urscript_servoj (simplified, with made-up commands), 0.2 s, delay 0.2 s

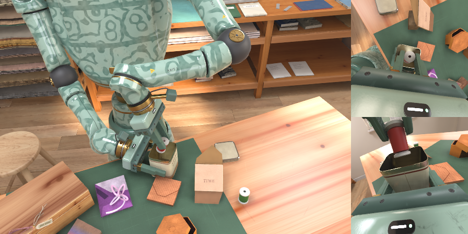R joints 15 -6 -32 64 -97 42 -112, 432 141 39, 35 92 -17, 93 -36 -1, 76. L joints 69 25 -86 103 103 -134 16, 432 140 133, 13 34 -93, 94 -35 0, 26. Torso joints 378. Camera 1002 176 727, -75 0 -67, 6 100 -6
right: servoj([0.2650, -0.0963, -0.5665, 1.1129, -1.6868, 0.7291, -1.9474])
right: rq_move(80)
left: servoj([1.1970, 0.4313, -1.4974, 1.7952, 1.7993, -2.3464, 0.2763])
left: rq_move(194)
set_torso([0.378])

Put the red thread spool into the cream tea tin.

right: servoj([0.2650, -0.0988, -0.5628, 1.1049, -1.6785, 0.7332, -1.9664])
right: rq_move(103)
left: servoj([1.0195, 0.4128, -1.4375, 1.6805, 1.5298, -2.1979, 0.0878])
left: rq_move(255)
